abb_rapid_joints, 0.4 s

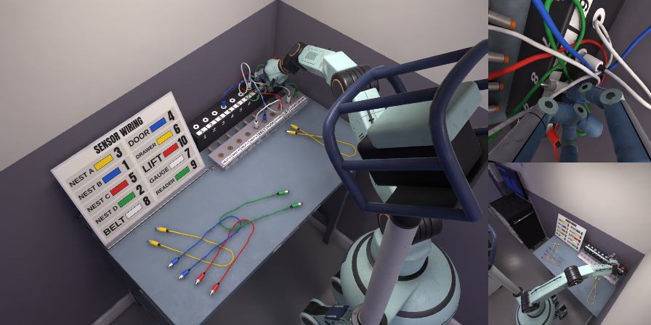R joints 27 53 62 50 35 -58, 727 -261 105, 64 12 -76, 77 -11 63, 12, tips 0 28 102, 2 4 141, -9 3 144. Torso joints 287. Base. Camera -89 673 1240, 41 -43 -80, -72 -70 0
MoveAbsJ [26.5,53.0,61.5,49.6,34.6,-57.5], vmax, fine, tool0;
g_MoveTo 11.8;
Set_thumb [0.0,28.2,102.5];
Set_index [2.0,3.6,140.7];
Set_middle [-8.8,3.4,144.2];
Set_torso [286.8];
Set_base [0.0,0.0,0.0];

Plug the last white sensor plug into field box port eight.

g_MoveTo 27.5;
Set_thumb [0.0,28.2,100.3];
Set_index [17.2,9.6,147.1];
Set_middle [-14.8,8.4,146.8];
